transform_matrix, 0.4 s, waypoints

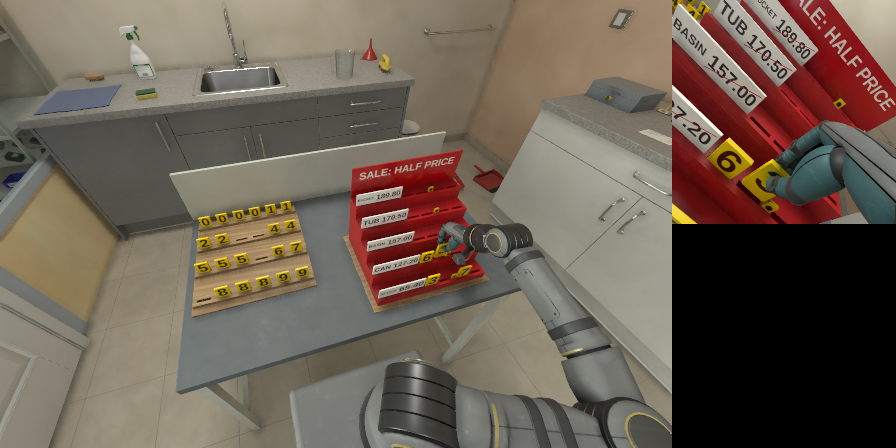R 389 -287 123, 15 0 -99, 99 -3 15, 3, tips 12 31 104, 18 45 106, 3 47 105. Base. Head -17 46. Camera 16 135 701, 67 -20 -72, -28 -96 0
matrix: 0.029 0.988 0.150 0.389 1.000 -0.029 -0.003 -0.287 0.001 0.150 -0.989 0.123; gripper: 0.003; thumb: 0.012 0.031 0.104; index: 0.018 0.045 0.106; middle: 0.003 0.047 0.105
base: 0.000 0.000 0.000
head: -0.288 0.799

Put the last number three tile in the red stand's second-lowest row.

matrix: 0.037 0.988 0.148 0.389 0.999 -0.036 -0.008 -0.287 -0.003 0.148 -0.989 0.106; gripper: 0.000; thumb: 0.013 0.035 0.103; index: 0.018 0.042 0.104; middle: 0.003 0.045 0.105
base: 0.000 -0.001 0.001
head: -0.305 0.801
